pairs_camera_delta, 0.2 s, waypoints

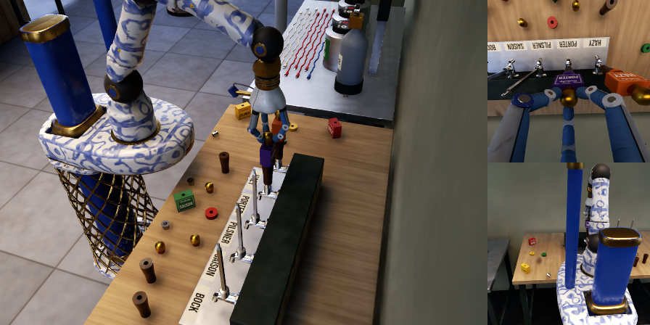R 63 -73 1047, 5 76 65, 78 -44 45, 26, tips 0 -21 147, 19 11 147, -18 10 147. Base. Camera 941, -4 -75 -66

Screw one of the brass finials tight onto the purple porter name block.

position x=+0 y=+0 z=+0 rotation rx=-0.9 ry=-17.9 rz=-15.6 grip=-16 thumb thumb_x=+0 thumb_y=+4 thumb_z=+0 index index_x=-2 index_y=-2 index_z=+0 middle middle_x=+5 middle_y=-2 middle_z=-1 | base forward=+0 left=+0 turn_left=+0.0
